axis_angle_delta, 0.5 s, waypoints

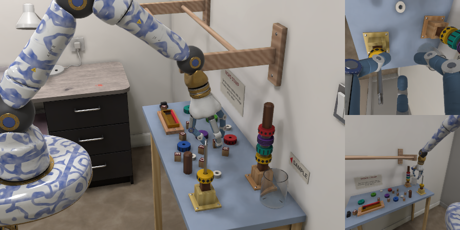R 585 108 189, 28 -1 -96, 93 -23 28, 43, tips 0 -29 147, 25 14 146, -25 15 147. Base. Camera 492 -912 799, -2 89 -46, 100 2 -1

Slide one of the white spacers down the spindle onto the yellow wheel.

position: 0.3 6.3 -9.4; rotation: 0.89 -0.44 0.12 29.8; gripper: 4.3; thumb: 0.0 0.0 0.0; index: 0.0 0.0 0.0; middle: 0.0 0.0 0.0
base: 0.0 0.0 0.0
